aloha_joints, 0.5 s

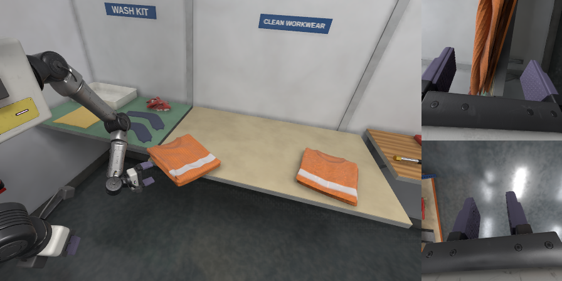R joints 53 53 -60 118 -94 83 135, 429 -196 1057, -8 36 -93, 97 23 1, 40. L joints 15 33 -77 92 -49 -115 31, 358 297 826, 61 79 -5, -2 -5 -100, 94. Torso joints 459. Base. Camera 811 -362 1555, -18 80 -57, 97 26 5
[0.261, 0.582, -1.342, 1.606, -0.858, -2.009, 0.537, 1.00, 0.923, 0.926, -1.056, 2.061, -1.646, 1.446, 2.348, 0.42, 0.459, 0.000, 0.000, 0.000]

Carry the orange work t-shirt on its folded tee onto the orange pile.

[0.249, 0.555, -1.313, 1.542, -0.904, -2.006, 0.527, 1.00, 0.922, 0.926, -1.056, 2.061, -1.646, 1.445, 2.347, 0.42, 0.459, 0.000, 0.000, 0.000]
